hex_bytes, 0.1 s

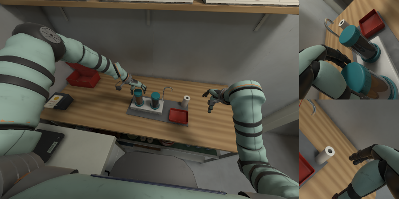R 289 413 296, 0 100 0, 10 0 99, 81, tips 13 -10 103, 18 89 104, 3 90 105. L -78 498 444, 1 100 1, -99 1 -14, 68, tips 13 1 104, 17 -79 105, 3 -80 105. Base. Head 6 50. Camera 667, 0 79 61, 100 1 0

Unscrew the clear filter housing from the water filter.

8058007FF8008008000008008008008008008008008008007FB8077FF7FD7FFA88268800800800800800800800800800800800800800800
